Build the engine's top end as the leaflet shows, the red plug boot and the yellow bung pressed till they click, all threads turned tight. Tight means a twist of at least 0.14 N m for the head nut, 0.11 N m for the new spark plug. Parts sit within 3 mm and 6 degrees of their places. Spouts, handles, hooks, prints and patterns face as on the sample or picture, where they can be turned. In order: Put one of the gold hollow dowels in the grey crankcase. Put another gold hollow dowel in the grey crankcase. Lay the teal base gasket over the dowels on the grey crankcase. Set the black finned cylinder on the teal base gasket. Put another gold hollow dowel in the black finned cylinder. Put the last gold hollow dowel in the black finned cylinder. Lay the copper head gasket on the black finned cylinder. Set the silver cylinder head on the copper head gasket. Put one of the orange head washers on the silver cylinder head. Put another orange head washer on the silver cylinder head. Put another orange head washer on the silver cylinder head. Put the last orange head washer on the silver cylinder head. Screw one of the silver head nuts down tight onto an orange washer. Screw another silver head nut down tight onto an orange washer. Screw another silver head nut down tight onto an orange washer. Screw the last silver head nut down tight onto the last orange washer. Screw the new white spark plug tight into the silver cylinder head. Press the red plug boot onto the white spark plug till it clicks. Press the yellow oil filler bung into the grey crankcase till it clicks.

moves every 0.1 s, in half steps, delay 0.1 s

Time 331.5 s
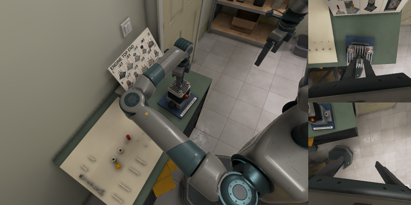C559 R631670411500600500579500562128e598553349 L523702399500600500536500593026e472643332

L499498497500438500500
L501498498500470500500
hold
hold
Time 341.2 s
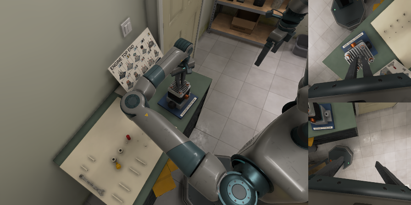C559 R631670411500600500579500562128e598554349 L523703399500600500403500478017e473647332

L501498498500618500500
L501498498500598500500
L501498498500562500500
hold
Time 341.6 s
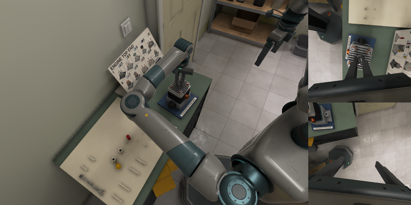C559 R631670411500600500579500562128e598554349 L523703399500600500408500539017e473647332

L501498498500508500500
hold
hold
L501498498500484500510
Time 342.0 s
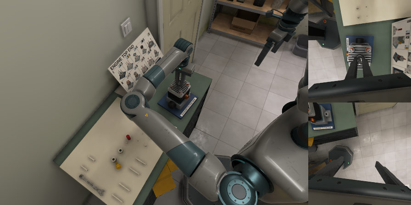C559 R631670411500600500579500562128e598554349 L523703399500600500414500551017e473647332

L501498498500464500509
L501498498500428500500
L502498496500398500500
L502498496500376500500
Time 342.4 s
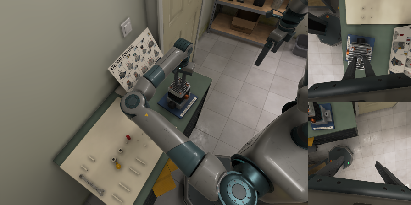C559 R631670411500600500579500562128e598554349 L523703399500600500403500526026e473647332

L502498496500368500500
L499498497500368500500
L501498498500368500500
L501498498500368500500
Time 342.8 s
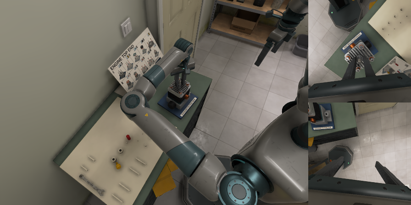C559 R631670411500600500579500562128e598554349 L523703399500600500414500450026e473647332

L501498498500366500500
L501498498500366500500
L501498498500368500500
L502498496500368500500
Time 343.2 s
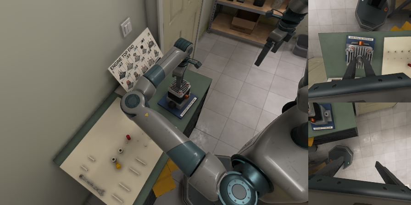C559 R631670411500600500579500562128e598554349 L523703399500600500467500406026e473646332

L502498496500368500500
L500498496502366501500
L499498497502368501500
L499498497500368500500e500494500
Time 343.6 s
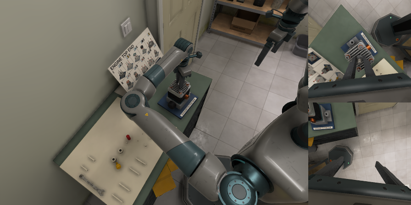C559 R631670411500600500579500562128e598554349 L523703399500600500545500411026e473646332

L501498498500368500500
L501498498500366500500
L501498498500366500500
L501498498500368500500
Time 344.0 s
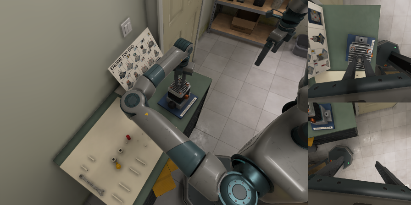C559 R631670411500600500579500562128e598553349 L523703399500600500596500471026e473645332

L501498498500368500500
L502498496502368501500
L502498496502366501500
L501498498500366500500
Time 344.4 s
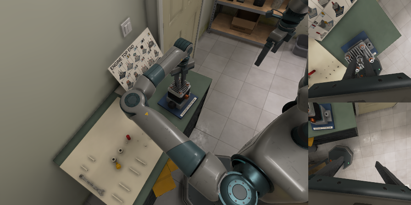C559 R631670411500600500579500562128e598553349 L523703399500600500582500557026e472644332

L501500498500370500500
L501500498500384500500
L501498498500404500500
L501498498500438500500
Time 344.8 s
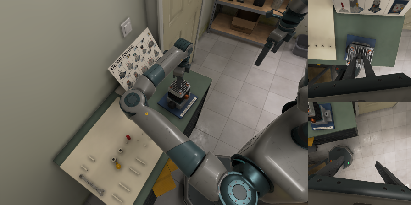C559 R631670411500600500579500562128e598553349 L523703399500600500528500596026e472644332

hold
hold
L500498496500498500500
hold
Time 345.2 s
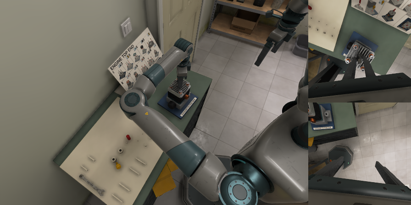C559 R631670411500600500579500562128e598553349 L523703399500600500501500600026e472643332

hold
L501498498500500500474
hold
hold
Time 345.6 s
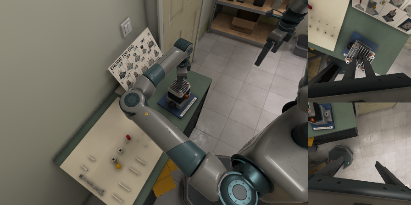C559 R631670411500600500579500562128e598553349 L523703399500600500500500600025e472643332

hold
L501498498500504500500
L501498498500516500500
L501498498500536500500
L501498498500572500500
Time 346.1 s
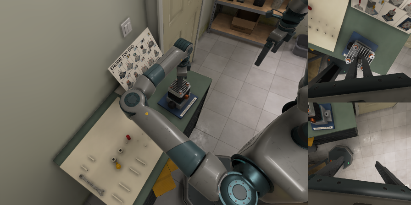C559 R631670411500600500579500562128e598553349 L523703399500600500506500600017e472644332

L501498498500606500500
L501498498500628500500
L501498498500634500500
L501498498500636500500
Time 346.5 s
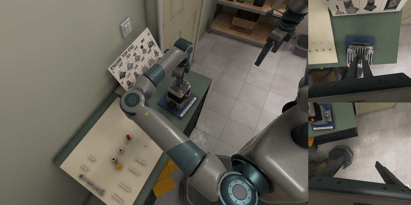C559 R631670411500600500579500562128e598553349 L523703399500600500563500578017e473644332

L501498498500636500500
L501498498500636500500
L501498498500636500500
L501498498500636500500
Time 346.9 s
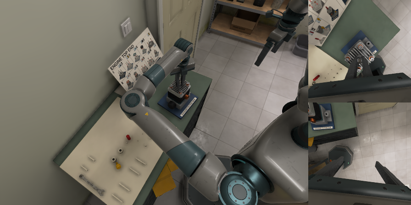C559 R631670411500600500579500562128e598553349 L523703399500600500599500517017e473645332

L501498498500636500500
L501498498500636500500
L501498498500638500500
L501498498500638500500
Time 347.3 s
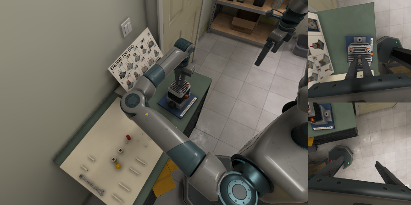C559 R631670411500600500579500562128e598553349 L523703399500600500579500439017e473645332

L501498498500636500500
L501498498500636500500
L501498498500636500500
L501498498500636500500
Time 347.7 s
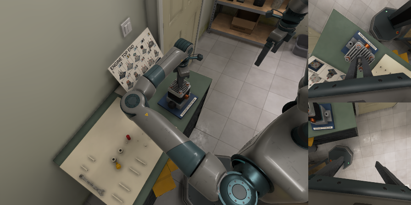C559 R631670411500600500579500562128e598553349 L523703399500600500509500400017e473646332

L501498498500634500500
L501498498500620500500
L501498498500600500500
L501498498500564500500
